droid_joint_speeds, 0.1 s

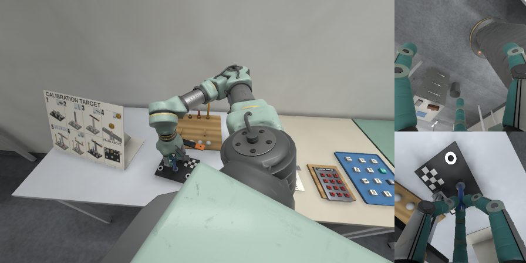R joints 66 68 -81 139 -140 107 174, 312 -290 118, -1 0 -100, 72 69 0, 6, tips 0 -10 146, 12 7 146, -9 5 146. L joints 124 56 -87 117 -111 139 -76, 360 274 430, 0 0 -100, 0 -100 0, 142, tips 0 82 147, 71 -41 147, -71 -41 147. Torso joints 412. Base. Head -59 48. Camera 66 -68 645, 34 -57 -75, -86 -52 0

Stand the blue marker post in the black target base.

[-0.18, 0.02, 0.12, -0.03, -0.07, 0.00, -0.07, 1.00, 0.000, 0.000, 0.000, 0.000, 0.000, 0.000, 0.000, 0.000, 0.000, -0.01, 0.00, 0.00, 0.01, 0.00, -0.01, 0.01, 0.00, 0.000, 0.000, 0.000, 0.000, 0.000, 0.000, 0.000, 0.000, 0.000, 0.003, 0.000, 0.000, 0.00, 0.00, 0.00]
